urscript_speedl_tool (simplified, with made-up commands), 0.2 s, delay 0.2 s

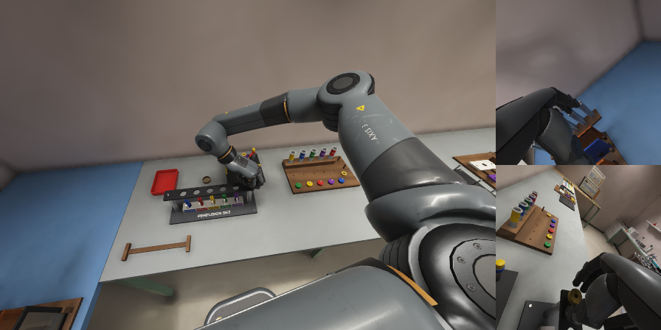R 5 500 368, 4 100 -3, 96 -5 -29, 33, tips 16 22 124, 26 71 124, 6 71 125, -13 40 67. L -663 363 27, 0 100 0, 100 0 7, 96, tips 17 13 122, 29 -106 123, 6 -107 125, -18 -107 121. Base. Head -17 48. Camera 649, 0 74 67, 100 0 0

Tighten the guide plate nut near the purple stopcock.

right: speedl(in_tool([-0.001, 0.003, -0.004, -0.01, 0.06, -2.14]), a=5)
right: rq_move(167)
right: set_thumb([0.000, 0.000, 0.000])
right: set_index([0.000, 0.000, 0.000])
right: set_middle([0.000, 0.000, 0.000])
right: set_ring([0.000, 0.000, 0.000])
left: speedl(in_tool([0.000, 0.000, 0.000, 0.00, 0.00, 0.00]), a=5)
left: rq_move(0)
left: set_thumb([0.000, 0.000, 0.000])
left: set_index([0.000, 0.000, 0.000])
left: set_middle([0.000, 0.000, 0.000])
left: set_ring([0.000, 0.000, 0.000])
set_base([0.000, 0.000, 0.00])
set_head([0.00, 0.00])
